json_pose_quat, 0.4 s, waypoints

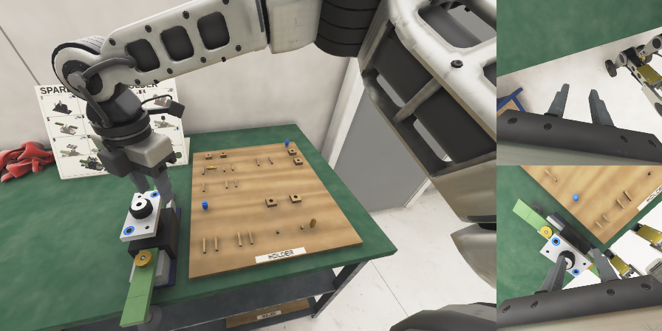R 408 52 992, 1 0 -100, -69 -72 -1, 48. L 291 435 978, -1 0 -100, -62 -79 1, 36. Base. Head -20 40. Camera 119 -29 1259, 72 -26 -64, -34 -94 0
{"right": {"position": [0.408, 0.052, 0.992], "rotation": [0.003, -0.928, 0.372, -0.003], "gripper": 0.048}, "left": {"position": [0.291, 0.435, 0.978], "rotation": [0.002, 0.945, -0.326, -0.003], "gripper": 0.036}, "base": [0.000, 0.000, 0.000], "head": [-0.350, 0.701]}

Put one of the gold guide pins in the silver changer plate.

{"right": {"position": [0.371, -0.095, 0.942], "rotation": [0.004, -0.912, 0.409, -0.001]}, "left": {"position": [0.291, 0.435, 0.979]}}
